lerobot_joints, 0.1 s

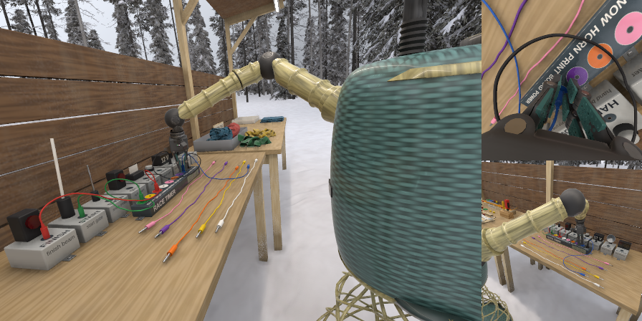R joints 130 39 33 90 -66 -65 93, 830 -374 72, 7 -12 -99, 87 49 0, 14. Torso joints 495. Base. Camera 251 590 368, 28 -92 -26, -96 -26 -9
{"j1.pos": 129.9, "j2.pos": 38.7, "j3.pos": 33.4, "j4.pos": 90.5, "j5.pos": -65.7, "j6.pos": -65.2, "j7.pos": 93.2, "grip.pos": 12, "t1.pos": 494.7, "forward.pos": 0.0, "left.pos": 0.0, "turn_left.pos": 0.0}

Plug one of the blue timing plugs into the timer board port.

{"j1.pos": 129.9, "j2.pos": 38.6, "j3.pos": 33.5, "j4.pos": 90.4, "j5.pos": -65.7, "j6.pos": -65.3, "j7.pos": 93.2, "grip.pos": 25, "t1.pos": 494.9, "forward.pos": 0.0, "left.pos": 0.0, "turn_left.pos": 0.0}
